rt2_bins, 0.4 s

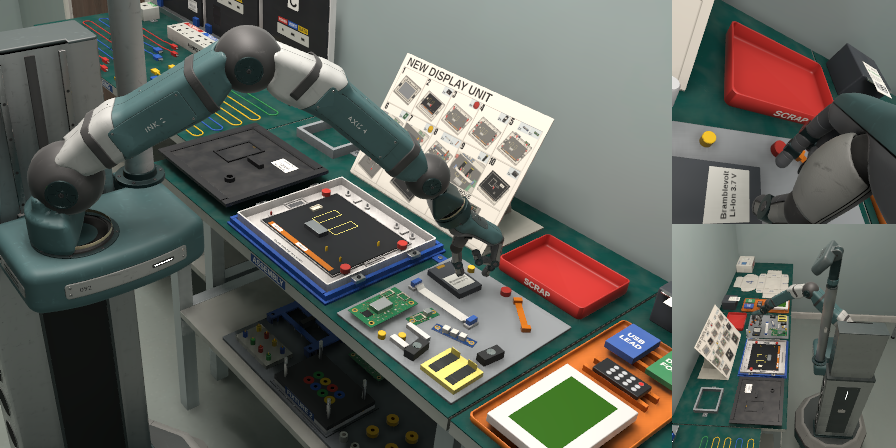R 392 603 58, -4 2 -100, 56 83 -1, 18, tips 15 23 124, 15 70 126, 6 43 74. Base. Camera 1170 -359 900, -66 53 -53, 61 79 4

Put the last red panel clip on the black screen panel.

0 150 149 123 131 133 118 207 128 128 128 128 128 128 128 128 128 128 128 128
